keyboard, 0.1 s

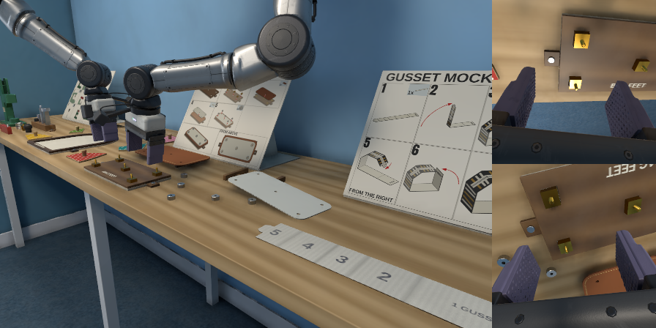R -252 197 809, -15 98 14, -72 -20 67, 82. L -406 187 954, 9 99 -10, 67 -14 -73, 76. Base. Camera 275, 0 27 96, 100 1 0

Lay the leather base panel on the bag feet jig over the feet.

R> f3 s3 L> d2 f7 s5 k1 q1 l1 z7
